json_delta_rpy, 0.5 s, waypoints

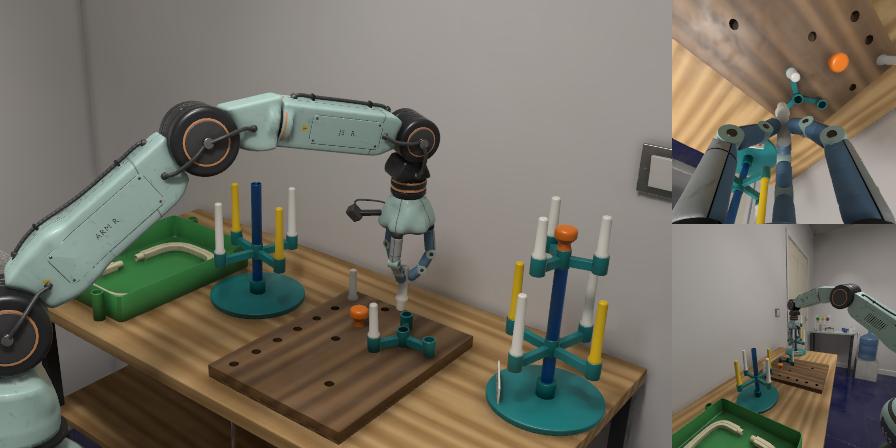R 403 -475 191, 4 1 -100, 98 -18 4, 8, tips 0 -12 145, 10 6 146, -11 6 146. Base. Camera -902 -734 821, 89 26 -38, 29 -96 2

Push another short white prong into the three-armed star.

{"arm": {"position": {"x": 14.4, "y": -51.7, "z": -50.0}, "rotation": {"roll": 0.4, "pitch": -0.7, "yaw": -1.1}, "grip": 0.15, "thumb": {"thumb_x": 0.0, "thumb_y": 22.9, "thumb_z": -14.9}, "index": {"index_x": -29.8, "index_y": -17.0, "index_z": -24.8}, "middle": {"middle_x": 29.8, "middle_y": -17.0, "middle_z": -24.8}}, "base": {"forward": 0.1, "left": 0.0, "turn_left": 0.0}}
